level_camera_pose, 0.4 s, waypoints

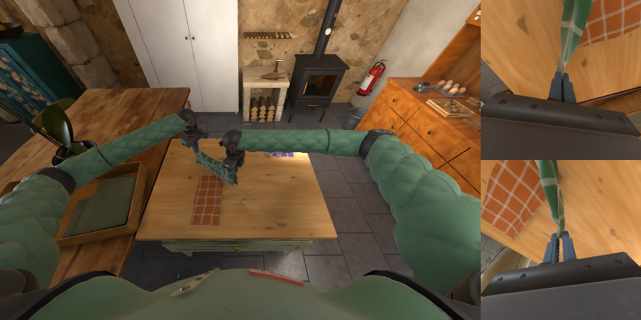R -27 659 473, -1 100 0, 56 0 83, 9. L -242 662 617, 0 100 0, -56 0 -83, 2. Base. Head 0 50. Camera 1608, 0 77 64, 100 0 0
R493665368499600500556500583009 L440665404500600500444500417002 B500500500 E500500

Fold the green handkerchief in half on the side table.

R493665354500600500575500566007 L451666400500600500424500434000
